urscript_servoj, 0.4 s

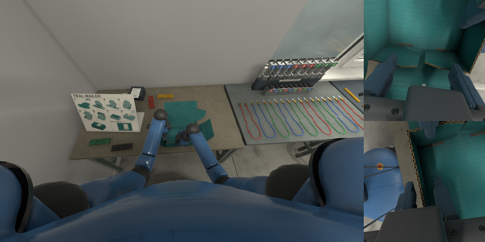R joints -21 0 97 23 -87 -66, 415 7 51, 2 42 -91, 100 -3 1, 30. L joints -18 11 93 0 -104 -74, 486 84 85, 2 0 -100, -100 3 -2, 84. Torso joints 727. Base. Camera 95 -5 858, 53 -4 -85, -7 -100 0
servoj([-0.3690, 0.0012, 1.6981, 0.3981, -1.5194, -1.1529]) # right
rq_move(173) # right
servoj([-0.3125, 0.1993, 1.6281, -0.0008, -1.8121, -1.2932]) # left
rq_move(28) # left
set_torso([0.727])
set_base([0.000, 0.000, 0.0000])

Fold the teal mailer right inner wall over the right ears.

servoj([-0.3314, -0.0410, 1.8983, 0.3899, -1.6293, -1.0413]) # right
servoj([-0.3065, 0.2086, 1.5888, 0.0082, -1.8041, -1.2967]) # left
rq_move(26) # left
set_base([0.000, 0.000, -0.0001])
